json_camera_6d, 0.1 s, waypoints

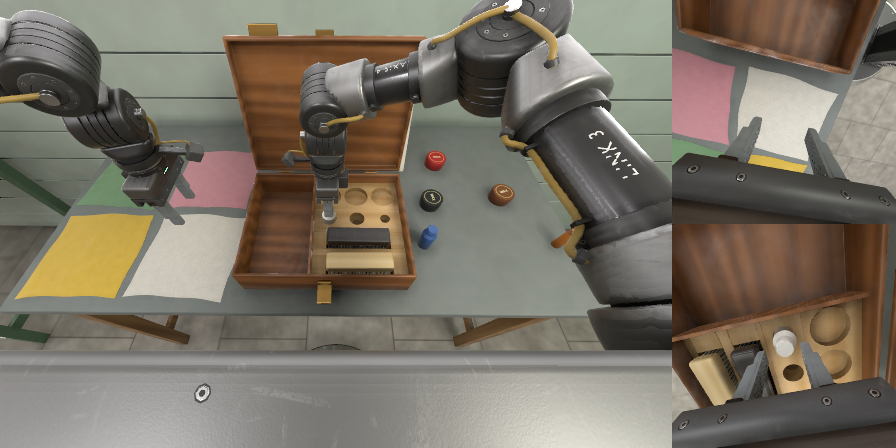R -18 -50 641, 0 54 84, 1 -84 54, 44. L -324 -37 536, 0 54 84, -1 84 -54, 58. Base. Head 0 57. Camera 634, 0 -54 -84
{"right": {"position": [-0.018, -0.050, 0.641], "rotation": [-1.000, -0.005, 0.001, 0.005, -0.841, 0.541], "gripper": 0.044}, "left": {"position": [-0.324, -0.037, 0.536], "rotation": [1.000, 0.008, -0.003, -0.009, 0.844, -0.537], "gripper": 0.058}, "base": [0.000, 0.000, 0.000], "head": [0.001, 0.999]}

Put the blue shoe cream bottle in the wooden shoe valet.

{"right": {"position": [-0.006, -0.059, 0.626], "rotation": [-1.000, 0.000, -0.002, -0.001, -0.840, 0.543], "gripper": 0.044}, "left": {"position": [-0.323, -0.037, 0.536], "rotation": [1.000, 0.014, -0.011, -0.018, 0.840, -0.542], "gripper": 0.058}, "base": [0.000, 0.000, 0.001], "head": [0.001, 0.998]}
